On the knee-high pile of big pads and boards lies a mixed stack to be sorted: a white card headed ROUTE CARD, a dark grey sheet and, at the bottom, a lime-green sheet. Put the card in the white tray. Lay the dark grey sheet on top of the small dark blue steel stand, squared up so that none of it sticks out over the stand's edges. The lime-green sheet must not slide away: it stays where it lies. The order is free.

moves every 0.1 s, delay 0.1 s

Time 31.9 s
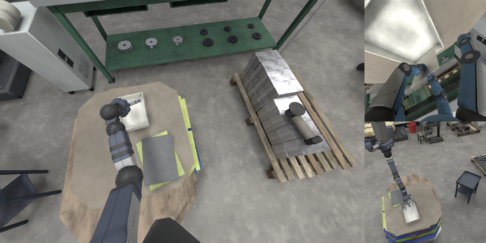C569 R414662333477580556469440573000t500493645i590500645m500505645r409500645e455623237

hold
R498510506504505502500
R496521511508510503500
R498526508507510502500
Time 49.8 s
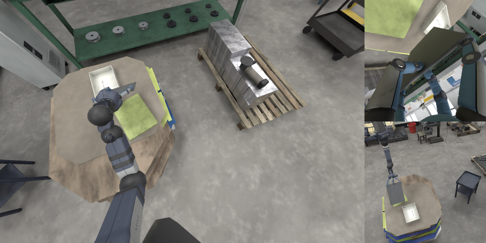C569 R414631332468560573476420556002t500484644i593504644m500502644r408504644e457626233

B496522520
Rm500483488 B495529525
B494535530
B492540535
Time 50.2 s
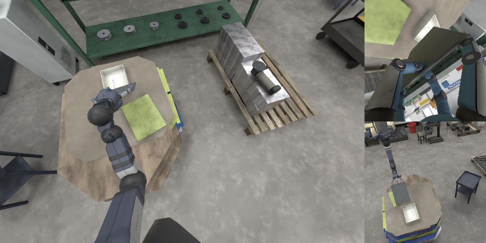C569 R414631332468560573476420555002t500484644i593504644m500502644r408504644e459626232

B491545540
B490550545
B489555549
Rt500517490 B488558552
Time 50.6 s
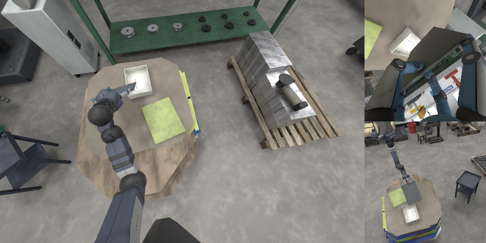C569 R414631332468560573476420555002t500484644i593504644m500502644r408504644e457626232

B487561555
B487565557
R499500500 B486567559
B485569561
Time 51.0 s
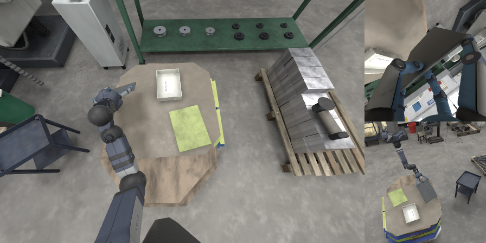C569 R414631332468560573476420555002t500484644i593504644m500502644r408504644e461626231

B485570563
B485570563
B485570563
B485570562
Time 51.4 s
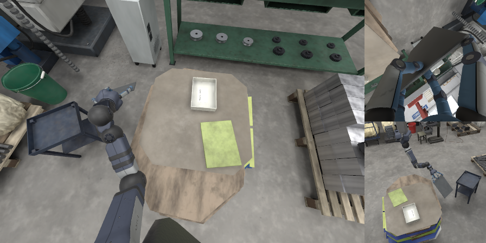C569 R414631332468560573476420555002t500484644i593504644m500502644r408504644e462626231

B485569561
B485567559
B486564558
B487561555
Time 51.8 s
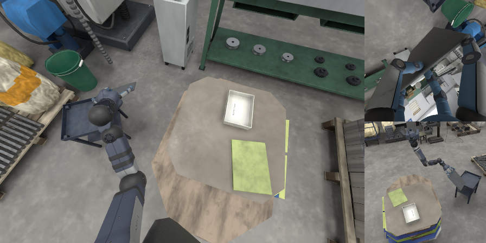C569 R414630332468560573476420555002t500484644i593504644m500502644r408504644e461626231

Rm501484488 B488558552
B489554548
B491550544
B492545540
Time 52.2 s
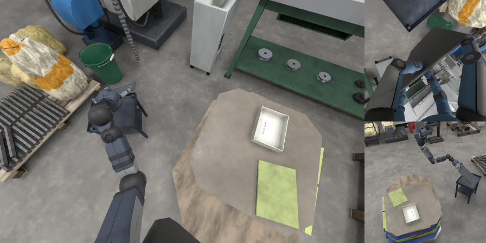C569 R414630332468560573476420555002t500484644i593504644m500502644r408504644e461626231

B492539535
B493534530
B495528525
B497522520
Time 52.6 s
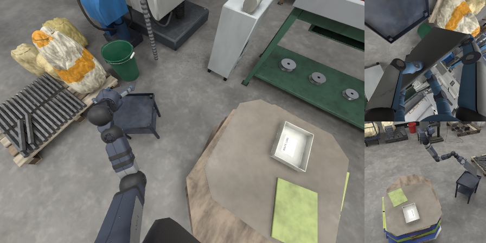C569 R414631332468560573476420555002t500484644i593504644m500502644r408504644e459626232

Rm500484489 B498516514
B498509508
hold
Rt500518489
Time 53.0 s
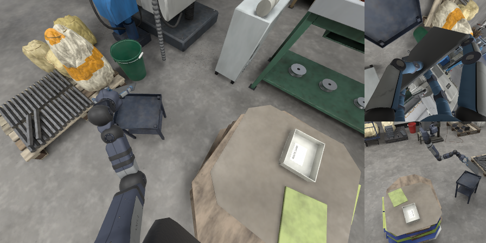C569 R414630332468560573476420555002t500484644i593504644m500502644r408504644e458626232

hold
hold
hold
hold
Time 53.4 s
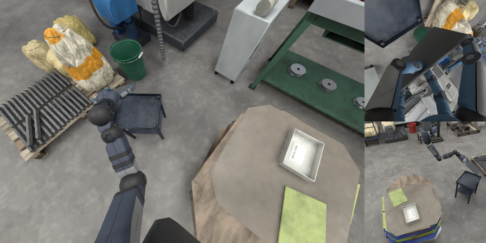C569 R414631332468560573476420555002t500484644i593504644m500502644r408505644e457626232

hold
R500502500
R500508500e500509500
R500516500e500517501
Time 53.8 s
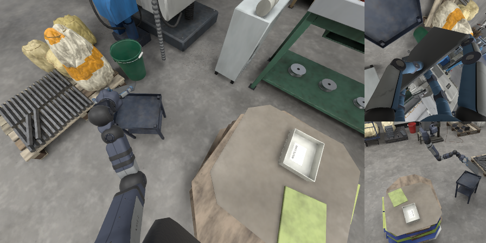C569 R414631332468560573476420555002t500484644i593504644m500502644r408504644e457626232

R500521500e500522500
R500525500e500522498
R500524500e500521498
R500520500e500520500
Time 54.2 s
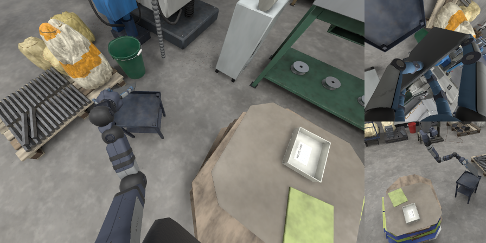C569 R414632332468560573476420556002t500484644i593504644m500502644r408505644e457625232

R500519500e500520500
R500519500e500520500
R500520500e500520500
R500519500e500520500
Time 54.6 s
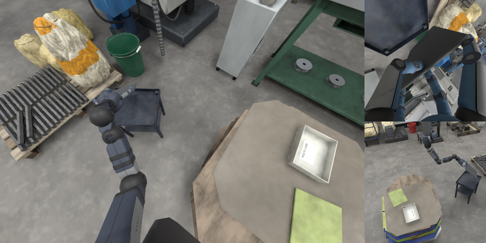C569 R414632332468560573476420555002t500484644i593504644m500502644r408505644e457626232

R500518500e500520501
R500514500e499519502
R500508500e499513503
hold
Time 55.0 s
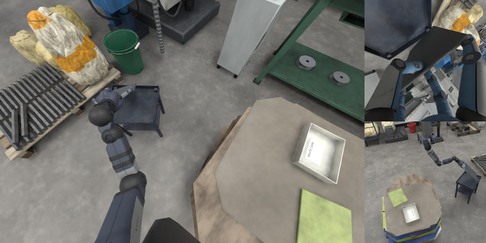C569 R414631331468560573476420556002t500484644i593504644m500502644r408505644e457625232

R500499501
hold
hold
hold
R501499501501502500500
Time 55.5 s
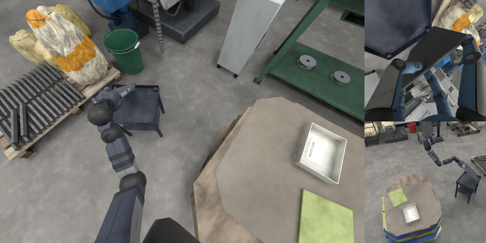C569 R414630332468560573476420555002t500484644i593504644m500502644r408505644e457626233

R502499501501504500500
R501500500501506500500
R503501500501507500500
R504502499500508500500
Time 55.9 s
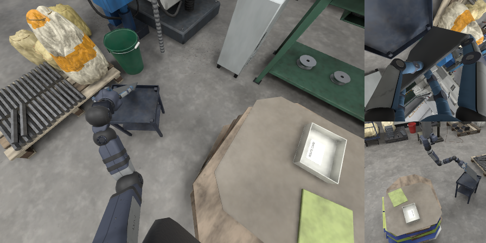C569 R415630332472560575479420556002t500484644i593504644m500502644r408505644e453626231

R504502500500510500500
R503504500501512500500
R503507500500513499500m501485489
R500515499500511499500
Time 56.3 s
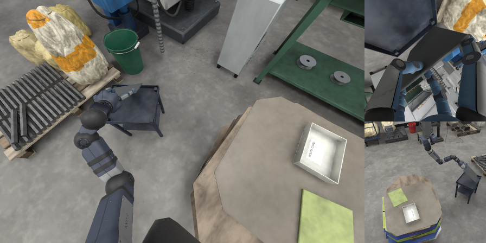C569 R417631332480560578487420558002t500484644i593504644m500502644r408505644e446623231

R495522499500507499500
R493525499501505500500
R493525498501504500500
R493526496499504500500
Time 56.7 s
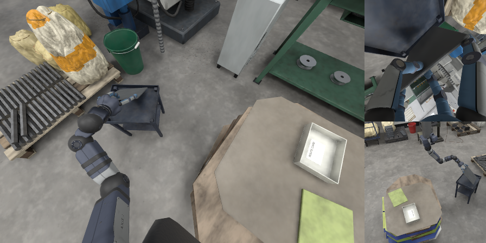C569 R416640332493560580495420560002t500484644i593504644m500502644r408505644e443623229

R494526493498503500500
R495526488497502500500
R496527485496502500500
R495529485495502500500r502496501
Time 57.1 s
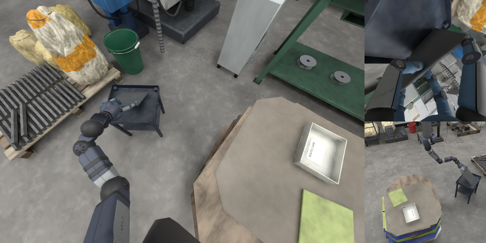C569 R414651328497563578497422563002t500484644i593504644m500502644r409504644e443625226

R495529488494503500500
R495529490493503500500m501485491
R495528492492502500500
R497526494492501500500t500519488m500487492
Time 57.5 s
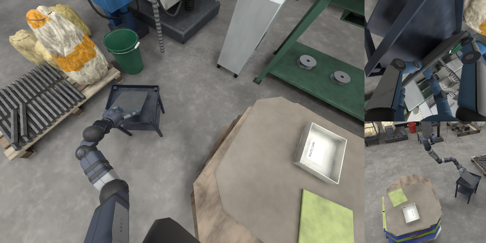C569 R412663323500568573500427568002t500483644i593503644m500501643r409503644e442625224

R499523496492501500500
R500521497491500500500
R500519498491500501500t500522486m500490494
R500513499
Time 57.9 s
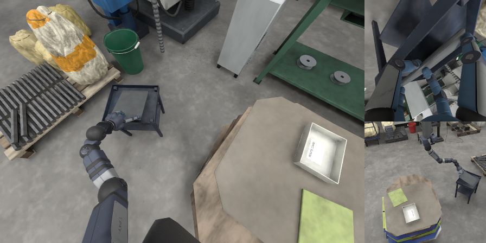C569 R411675320501576565501435576006t500479646i593501644m500500642r409502644e441624226

Rt500525485m500491496
hold
Rt500526484m500492497
hold
R501501502
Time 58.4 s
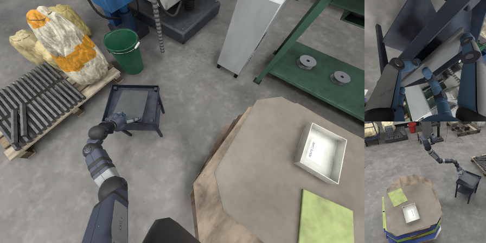C569 R410678320501578563501437578007t500477647i593501644m500501642r409502644e441624226

R501501504
R501501506
R500501507
R500501506
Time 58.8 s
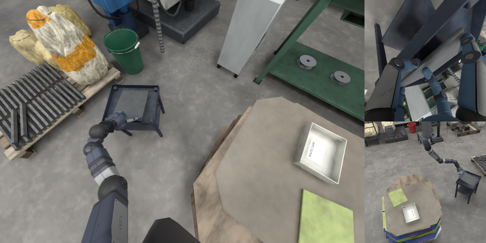C569 R411678321501578563501437578007t500477647i593501644m500501642r409502644e441623227

R500501506
R501501506
R501501506
R501501506
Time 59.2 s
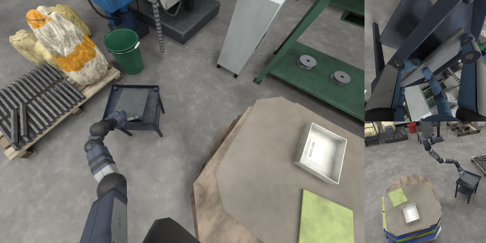C569 R411678324501578563501437578008t500477647i593501644m500501642r409502644e441622229

R501501506
R501501505
R500501505
R500501506
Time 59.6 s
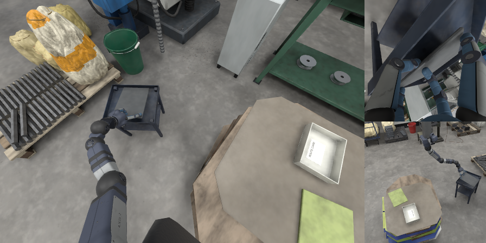C569 R411678326501578563501437578008t500477647i593501644m500501642r409502644e440621231

R500500509
R499499502501500500500
R499498501501500500500t500528483m500494498
hold
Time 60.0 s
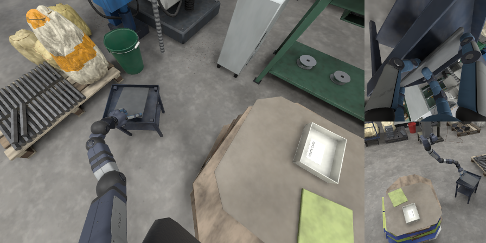C569 R411679326501577564501436577007t500476647i593501644m500500641r409502644e440621231

R500500502
hold
hold
R500499504493500500500t500520489i499499500m500495498r501499501
R500499507489500501500t500506498m500498500r500499500
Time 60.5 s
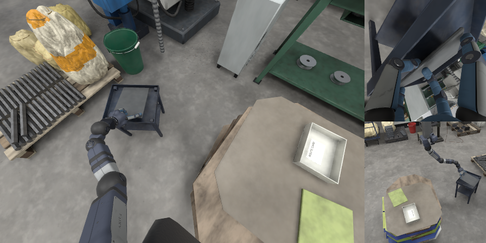C569 R411679326501577564501436577007t500477647i593501644m500501642r409502644e441621231

R500499508487500501500t500500499i500499500m500500501r500500499
R500500507487500501500t500501499i500500501m500502501r501500500
R500500506486500501500
R500501505485500500500t500505498i499501500m500504501
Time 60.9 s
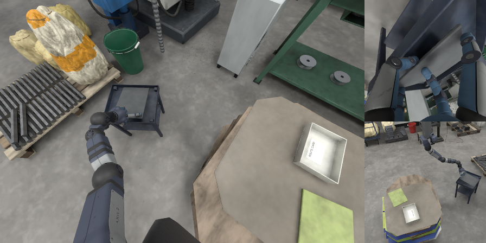C569 R411679327501587550502450587014t500469649i594501644m500499640r409502644e439615238

R500501504485500500500t500504497i499500500m500507502
R500500502486500501500t500502497i506499496m500517505r491499496
R500499499490500501500t500502496i513498491m500528506r486498493
R500498496494500501500i515498490m500523505r485496491
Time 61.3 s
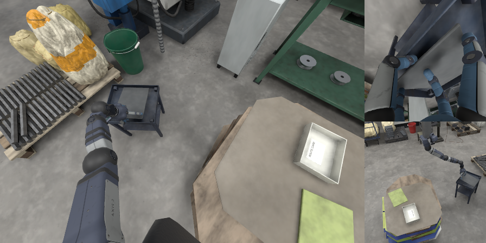C569 R411681327501595532502468595027t500466648i597502642m500510643r404503642e437603249

R500499492i516498488m500512503r486496490
R500499492i509499493r487499490
R500499493i505500496r493500494
R500498494t500500501
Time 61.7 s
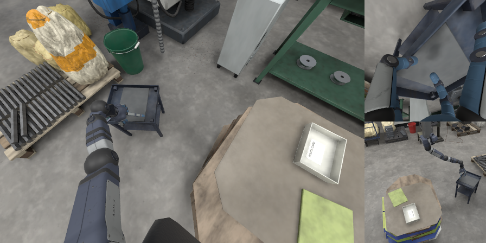C569 R411680324500596529502471596042t500468645i613500630m500526647r386499630e438604249

R500491494501500500500r499501499
R500483496502499500500t500501502
R499477497503495500500t500502501
R500475498505492500500t500503500
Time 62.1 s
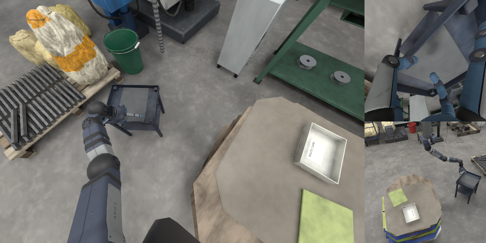C569 R411675322499595531500469595041t500469647i615500629m500526647r387500631e438608245

R500478495506489501500t500503500
R501482491507487501500t500503500
R501484489507487501500t500503500
R500485489507487502500
